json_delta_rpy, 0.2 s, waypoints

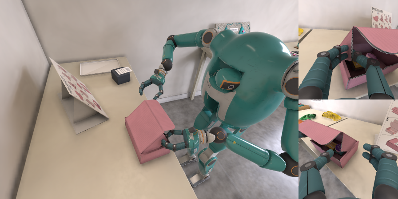R 447 -163 160, 74 56 -37, 61 -80 2, 73, tips 0 -45 145, 12 44 147, -12 44 146. L 483 113 119, 92 -35 -17, -34 -94 8, 0, tips 0 10 146, 12 -7 146, -12 -7 147. Base. Camera 721 433 699, -32 -68 -66, -92 39 4

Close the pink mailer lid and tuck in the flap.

{"right": {"position": {"x": 9.0, "y": 10.2, "z": 25.6}, "rotation": {"roll": -6.9, "pitch": 7.1, "yaw": 12.7}, "thumb": {"thumb_x": 0.0, "thumb_y": -0.3, "thumb_z": 0.7}, "index": {"index_x": 0.0, "index_y": 0.4, "index_z": 0.0}, "middle": {"middle_x": 0.0, "middle_y": -0.3, "middle_z": 0.5}}, "left": {"position": {"x": -0.2, "y": 0.6, "z": 0.0}, "rotation": {"roll": -0.5, "pitch": -0.2, "yaw": -0.2}, "thumb": {"thumb_x": 0.0, "thumb_y": -10.4, "thumb_z": -4.9}, "index": {"index_x": 0.0, "index_y": 2.2, "index_z": -1.0}, "middle": {"middle_x": 0.0, "middle_y": 6.1, "middle_z": -2.4}}, "base": {"forward": 0.0, "left": 0.1, "turn_left": 0.0}}
